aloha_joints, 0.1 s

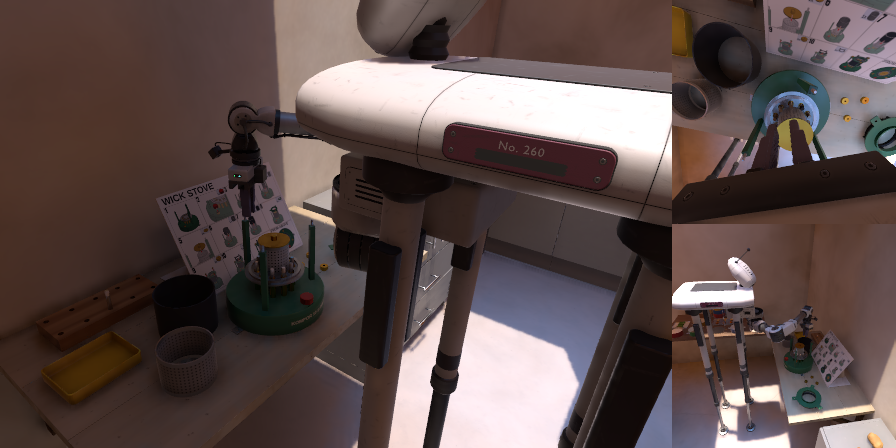R joints 75 101 -76 118 -73 97 19, 641 -98 280, 0 0 -100, 44 -90 0, 17. Torso joints 690. Base. Camera -98 585 725, 52 -74 -44, -81 -59 3
[1.300, 1.770, -1.325, 2.054, -1.279, 1.687, 0.337, 0.15, 0.690, 0.000, 0.000, 0.000]

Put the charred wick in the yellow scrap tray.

[1.305, 1.759, -1.350, 2.053, -1.307, 1.677, 0.321, 0.15, 0.690, 0.000, 0.000, 0.000]
